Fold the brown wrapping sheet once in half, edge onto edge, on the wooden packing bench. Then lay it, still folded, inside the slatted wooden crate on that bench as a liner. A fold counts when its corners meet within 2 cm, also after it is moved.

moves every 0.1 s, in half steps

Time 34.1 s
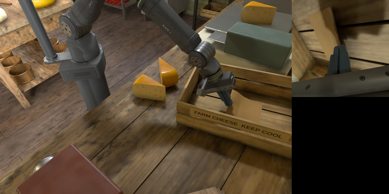C544 R568649386549584476425555538002

hold
hold
R498504500500498500540
R496506500500498500540
R490494504502500504540
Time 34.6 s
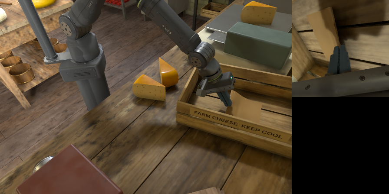C544 R567649386549584476425554537002

R486476508504500508540
R490446506506500512534
R496424502508500516540
R506410498510500520540
R514410494510500520540
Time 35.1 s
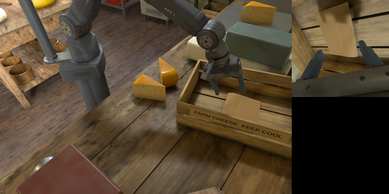C544 R566631387536592482418540540091

R522410498510500518530
R530412509508500518500
R535424529508500516500
R541432549508500514500
R539442555508500514500
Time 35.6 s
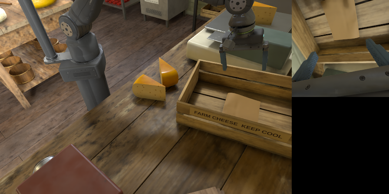C544 R575610394522597490413524543110

R537450555506500512500
R527462541504500510500
R519474530504500506500
R510488514502500502500
hold
